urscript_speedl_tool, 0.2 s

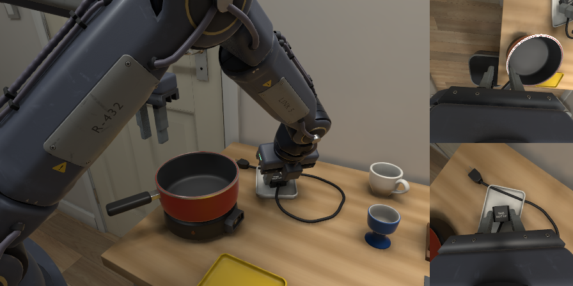R 117 403 587, -9 87 49, 99 0 17, 37. L -134 258 544, 0 100 0, 85 0 -53, 34. Camera 426, -3 46 89, 100 6 0

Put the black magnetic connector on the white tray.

speedl(in_tool([-0.001, -0.002, 0.003, 0.00, 0.00, 0.00]), a=5) # right
rq_move(142) # right
speedl(in_tool([0.000, -0.039, -0.063, 0.00, 0.00, 0.00]), a=5) # left
rq_move(177) # left
